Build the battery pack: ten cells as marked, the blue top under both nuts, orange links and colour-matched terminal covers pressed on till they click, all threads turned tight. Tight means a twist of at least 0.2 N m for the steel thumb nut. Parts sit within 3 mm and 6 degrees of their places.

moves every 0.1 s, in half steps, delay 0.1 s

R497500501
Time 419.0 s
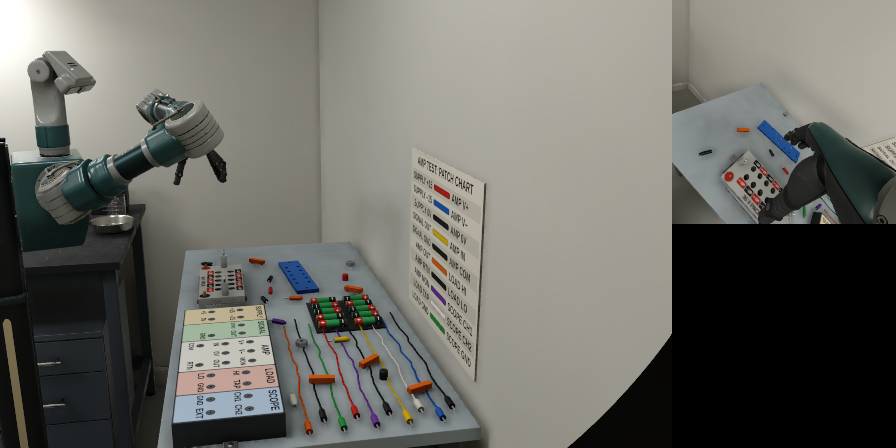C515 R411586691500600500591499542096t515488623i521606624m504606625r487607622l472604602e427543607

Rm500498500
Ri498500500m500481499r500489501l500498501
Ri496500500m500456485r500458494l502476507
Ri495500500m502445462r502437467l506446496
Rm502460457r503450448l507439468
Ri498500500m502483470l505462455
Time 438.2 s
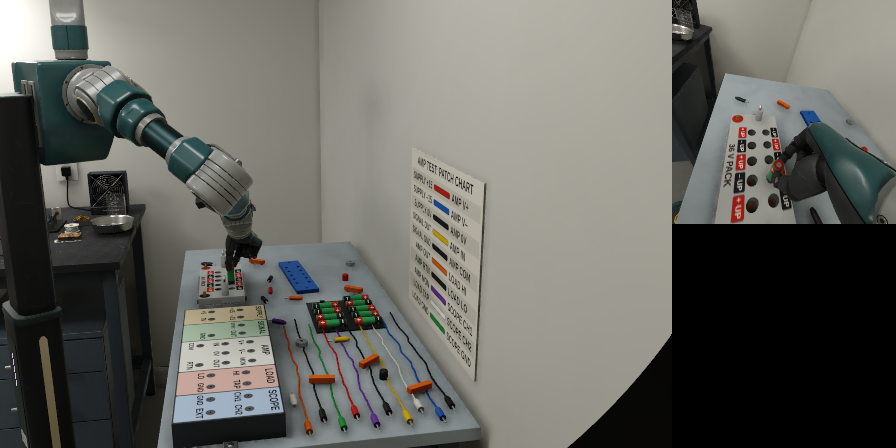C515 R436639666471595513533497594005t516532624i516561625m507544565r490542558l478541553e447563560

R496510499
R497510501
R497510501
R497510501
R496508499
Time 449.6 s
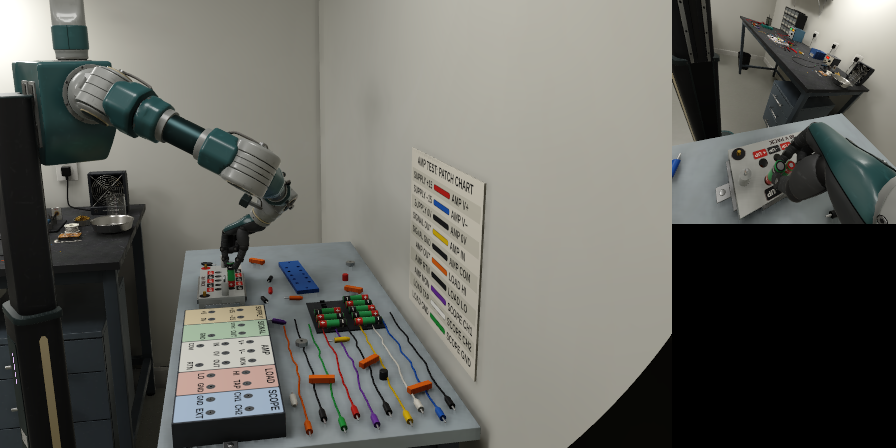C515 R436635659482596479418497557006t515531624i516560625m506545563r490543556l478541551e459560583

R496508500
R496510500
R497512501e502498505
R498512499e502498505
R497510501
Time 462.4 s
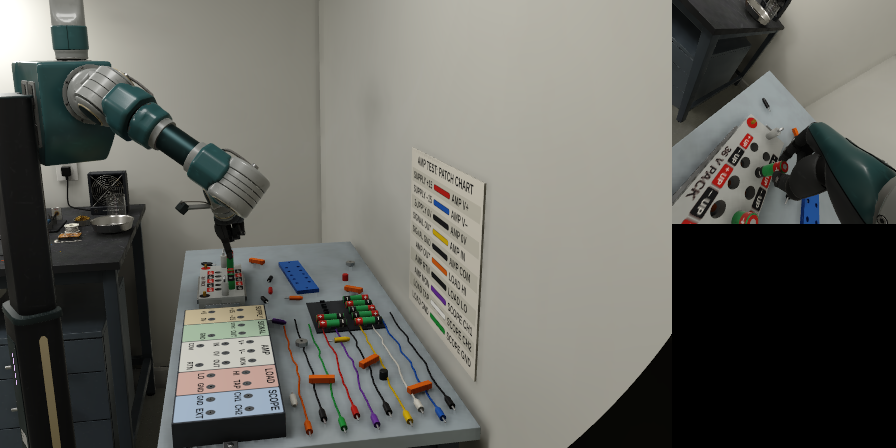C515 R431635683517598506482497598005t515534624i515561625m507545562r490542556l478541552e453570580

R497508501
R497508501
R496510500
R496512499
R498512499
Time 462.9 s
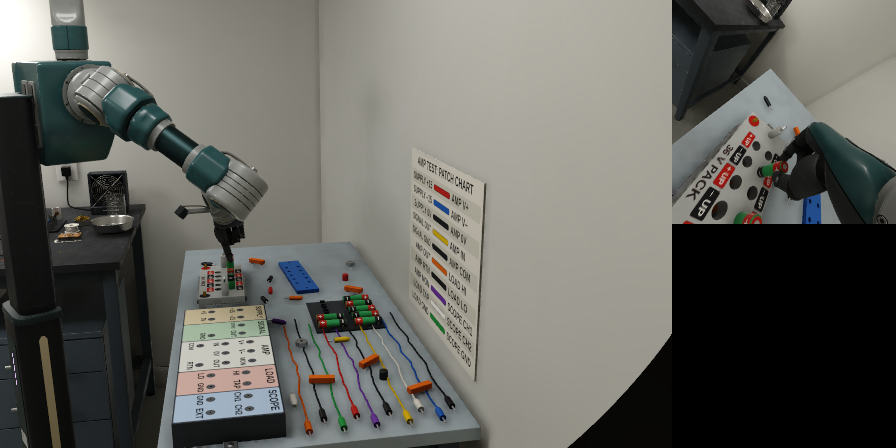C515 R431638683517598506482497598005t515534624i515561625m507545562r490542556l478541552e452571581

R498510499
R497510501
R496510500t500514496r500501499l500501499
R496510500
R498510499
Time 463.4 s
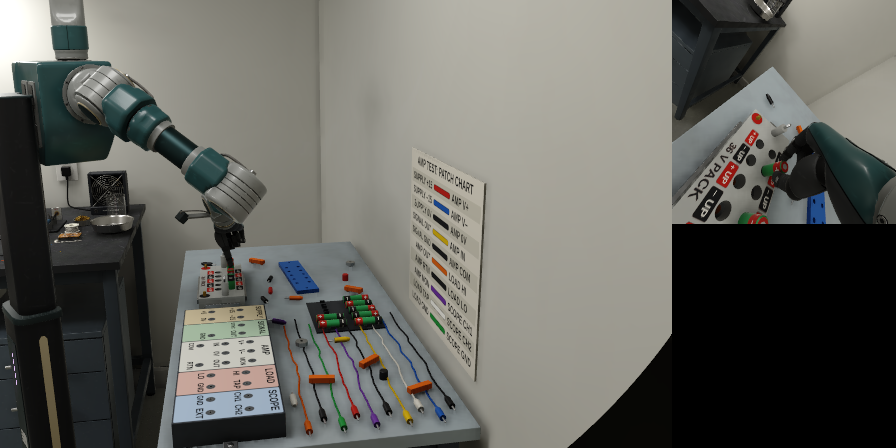C515 R431641683518598506482497598005t515534624i515561625m507545562r490542556l478542551e451572581

R498508499
R497506501
hold
hold
R498500499t502515495
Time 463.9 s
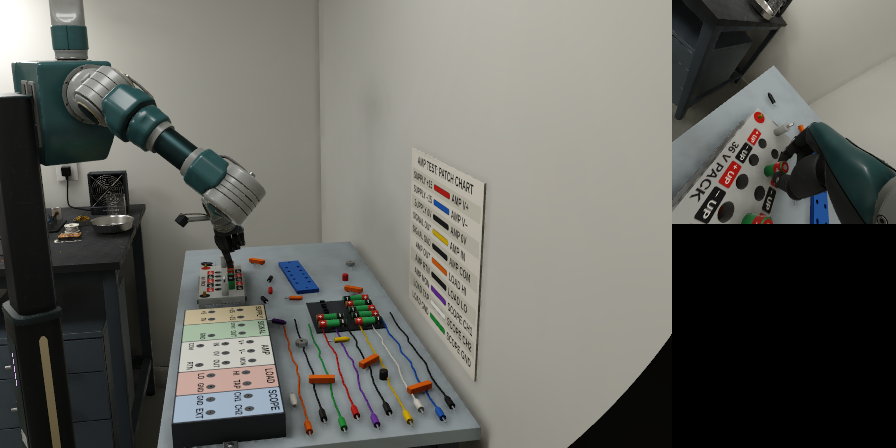C515 R431643683518598506482497598005t514533624i515561625m507545562r490543555l478542551e451573581

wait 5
Rt501508498i501492498
Rt500501500i500499500
Rt500499500i500501500
Rt500499500i500501500
R497500501500498500500t500498500i500502500
R497494501t500498500i500502500
R497476501500500500500
R500458496500502500500t501497500i500500499m500500502r500499502l500499501
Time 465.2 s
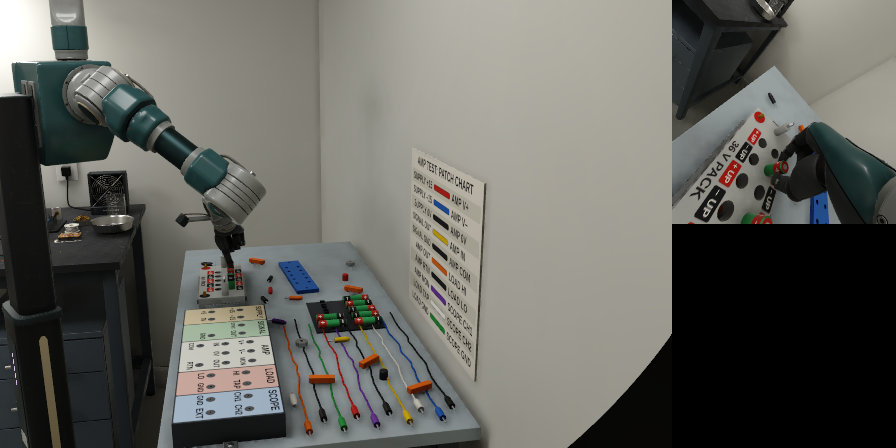C515 R431643683517598506481497598009t514531625i515564625m507545562r490543555l478542551e451573581

R516442481t501498500i499500500m500499506r500498506l501498505
R536438463i499500500m500499504r500499504l500499503
R554460444498500499500m500499507r500497504l501498505
R563488433m499500504r500499505l500500503
R567508428m499501504l500500502
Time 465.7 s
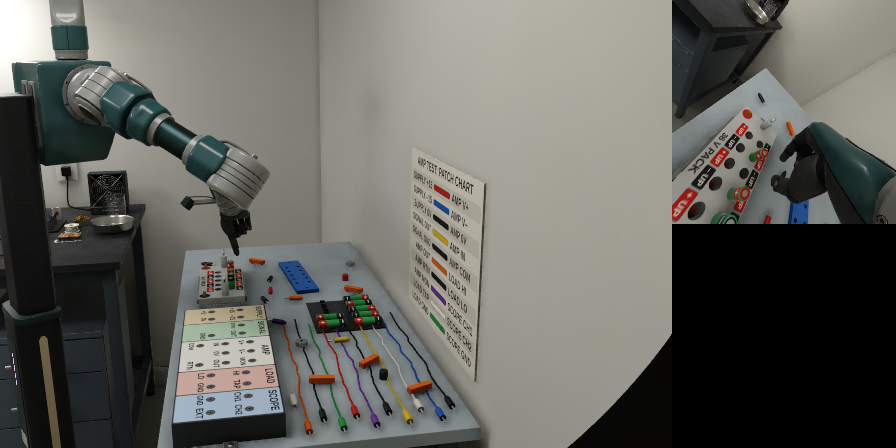C515 R438630676518598506482497598011t515528625i515565625m507544568r490541560l478540555e454562572

R569516428m500500502r500501503l500500502
R569522428498500499500m500500502r500500502
R569522428m500500502r500500501
R569522428m500500502l501500501
R569522428498500499500
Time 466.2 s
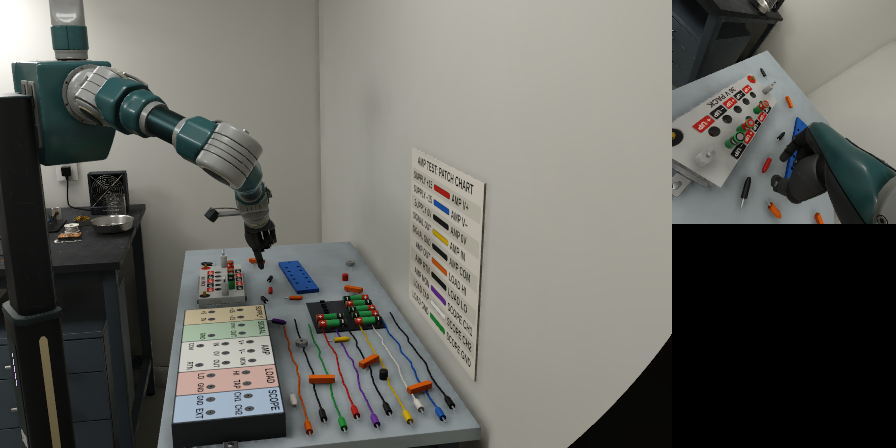C515 R456634656518598505482498598011t515528625i515565625m506544573r490540566l478540559e453549558

R568522430l501499501
R567522430498500499500
R567522430
R565522427498500499500
R567520430
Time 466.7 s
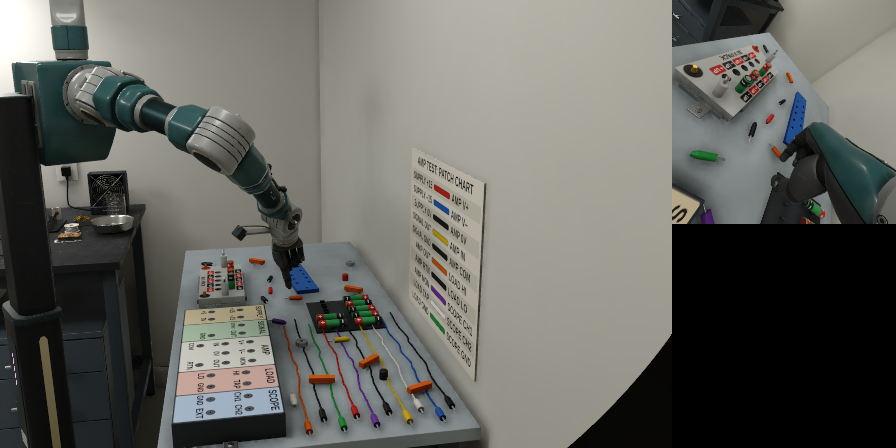C515 R475640636518598504482499598011t515528625i515565625m507543574r490540566l479539560e450542552

R566522431
R558522441
R547522452498500499500
R530520469e505512510
R516518482
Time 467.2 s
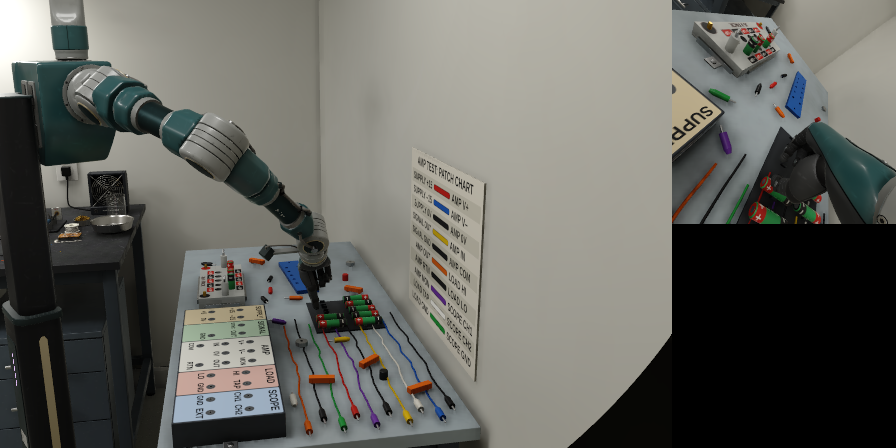C515 R491646619518598503482500598011t515528625i515565625m507543574r490540566l479539560e448545550

R504510495
hold
hold
hold
hold
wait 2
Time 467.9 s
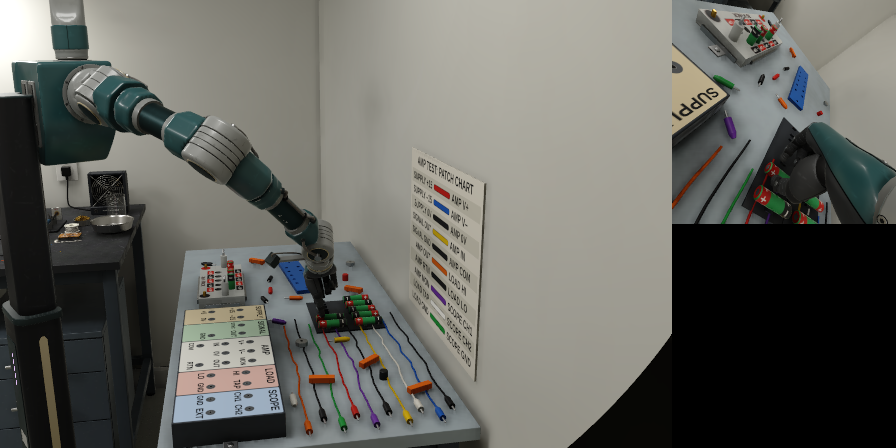C515 R494649617518598503482501598011t515528625i515565625m507543574r490540566l479539560e448546551

R497496501
hold
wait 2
R496504500
R495512502
R495518502
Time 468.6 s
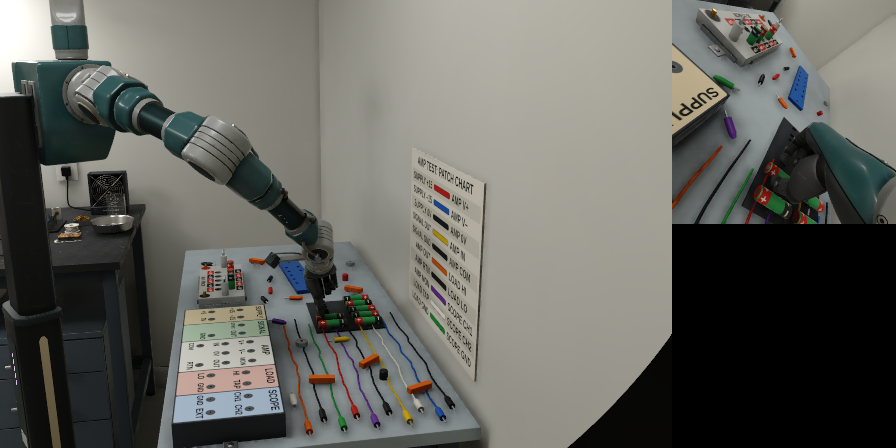C515 R494650617518598503482501598011t515528625i515565625m507543574r490540566l479539560e448546551

R496518500
R496514500
R497510501
hold
hold
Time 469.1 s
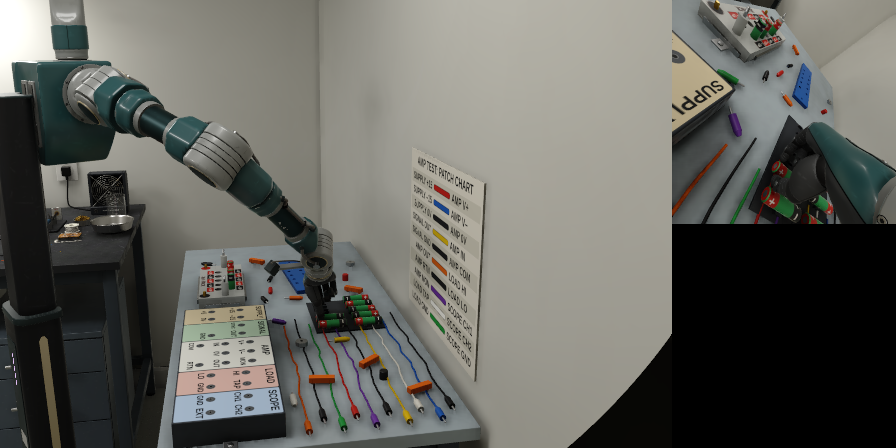C515 R493654617518598503482501598011t515528625i515565625m507543574r490540566l479539560e448549552

hold
Rt500506500i500495500
hold
Rt500506500i500495500
R496500500t500502499i500498499
Rt500503499m500500499r500500499l500500499
hold
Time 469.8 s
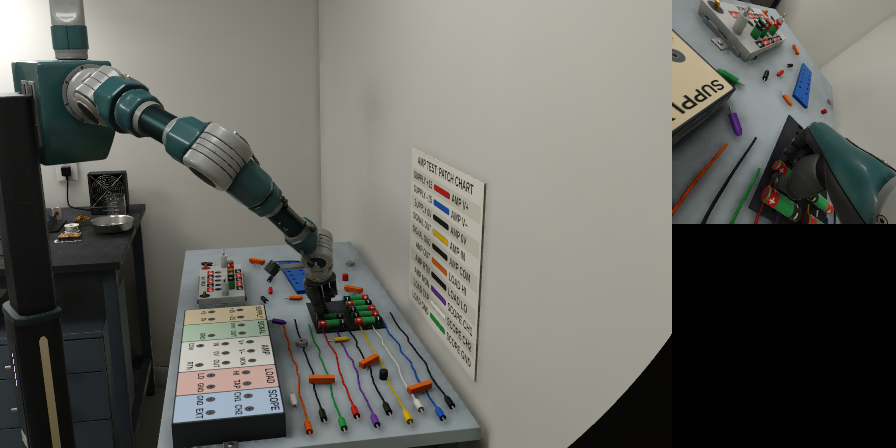C515 R493654617518598503482501598007t515531625i515562625m506544574r490540566l479539560e448549552

R497498501501502498500m500500498r500501498l500501498
R497498501501504498500t501503499
R499494502501504496500
R499488502501502496500
R500482500501500492500
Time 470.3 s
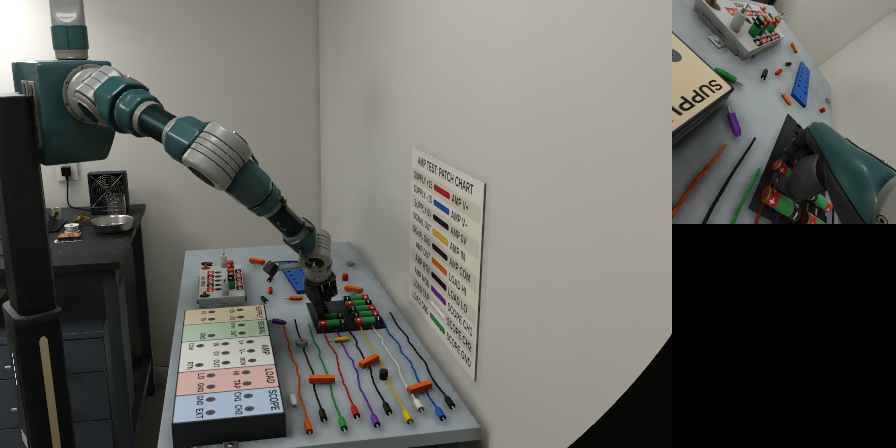C515 R494653617520598503484500599006t515532624i515562625m507544572r490541564l479540558e448549552

R502474501503500488500
R504470501501500486500
R507470503501500486500
R509472504503500486500
R512476503503500486500
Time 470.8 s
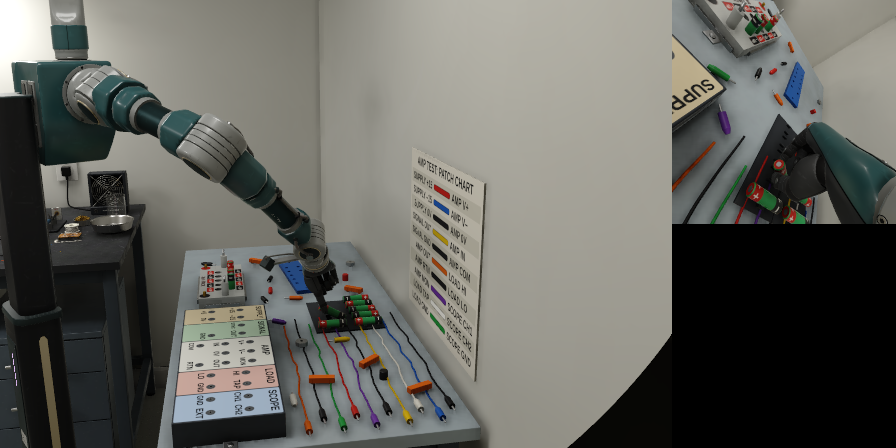C515 R496647617530595504484501599006t515532624i515562625m507544572r490541564l479540558e447545549

R511482504503500488500
R507488503502500490500
R504492501500500494500
hold
hold
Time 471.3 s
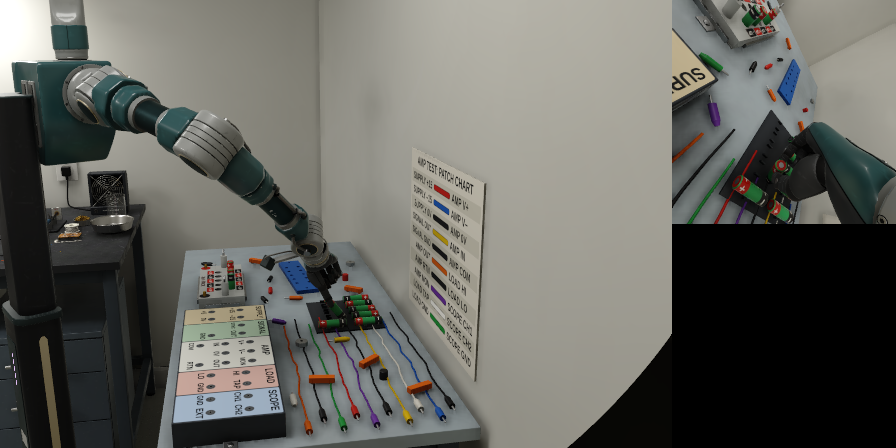C515 R499643617538592506484501599006t515532624i515562625m507544572r490541564l479540558e446543547

hold
Rt500506499i501493499m500500499
R495494502t500511497i502489497m500500497r500500498l500500498
R484482509501502503500t501515495i503485495r500500497
R470468516502506507500i502486495m500500497l501501498
R445460530502510512500m500500497r500500497l501501498
